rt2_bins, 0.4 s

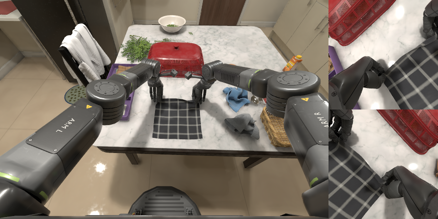R 579 -176 27, -48 2 -88, 87 13 -47, 0, tips 16 51 119, 22 59 125, 4 55 124, -13 52 122, -28 54 109. L 595 27 27, -47 -1 -88, -87 14 47, 0, tips 14 -52 119, 20 -59 126, 4 -54 124, -12 -51 122, -27 -52 109. Base. Head 0 52. Camera 81 -2 640, 60 0 -80, 0 -100 0

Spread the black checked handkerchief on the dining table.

0 128 128 128 128 128 128 255 128 128 128 128 128 128 128 128 128 128 128 128 128 128 128 128 128 128 128 128 128 255 128 128 128 128 128 128 128 128 128 128 128 128 128 128 128 128 128 128 128 128
